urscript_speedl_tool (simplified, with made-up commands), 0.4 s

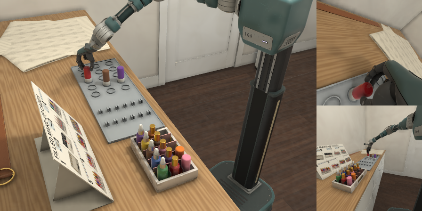R -334 825 1404, 0 100 0, -90 0 43, 32, tips 15 23 124, 24 70 125, 6 70 125, -10 40 66, -21 39 59. Base. Camera 913, 1 60 80, 100 -2 0

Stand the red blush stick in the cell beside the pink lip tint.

speedl(in_tool([0.001, -0.001, 0.004, 0.00, 0.00, 0.00]), a=5)
rq_move(220)
set_thumb([0.003, 0.007, -0.002])
set_index([0.000, -0.006, 0.000])
set_middle([0.000, -0.001, -0.002])
set_ring([0.000, 0.000, 0.000])
set_little([0.000, 0.000, 0.000])
set_base([0.000, 0.000, 0.000])
